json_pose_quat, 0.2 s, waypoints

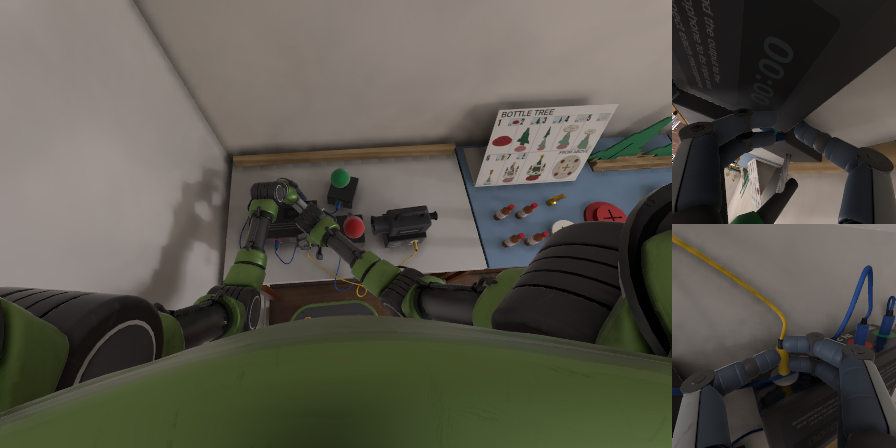R 385 68 33, 0 42 -91, 1 91 42, 3, tips 0 -12 126, 12 7 130, -12 9 130. L 535 61 78, -1 -53 -85, 94 29 -20, 17, tips 0 19 131, 12 -15 130, -12 -15 131. Base. Camera 81 -4 984, 37 -3 -93, -9 -100 0
{"right": {"position": [0.385, 0.068, 0.033], "rotation": [0.002, -0.007, -0.977, -0.215], "gripper": 0.003, "thumb": [0.000, -0.012, 0.126], "index": [0.012, 0.007, 0.130], "middle": [-0.012, 0.009, 0.130]}, "left": {"position": [0.535, 0.061, 0.078], "rotation": [0.153, 0.548, 0.789, -0.232], "gripper": 0.017, "thumb": [0.000, 0.019, 0.131], "index": [0.012, -0.015, 0.130], "middle": [-0.012, -0.015, 0.131]}, "base": [0.000, 0.000, 0.000]}

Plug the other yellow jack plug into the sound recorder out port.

{"right": {"position": [0.398, 0.070, 0.034], "rotation": [0.001, -0.008, -0.976, -0.216], "gripper": 0.000, "thumb": [0.000, 0.006, 0.113], "index": [0.012, -0.009, 0.119], "middle": [-0.012, -0.008, 0.120]}, "left": {"position": [0.528, 0.059, 0.065], "rotation": [0.140, 0.547, 0.789, -0.242], "gripper": 0.027, "thumb": [0.000, 0.029, 0.137], "index": [0.012, -0.015, 0.131]}}
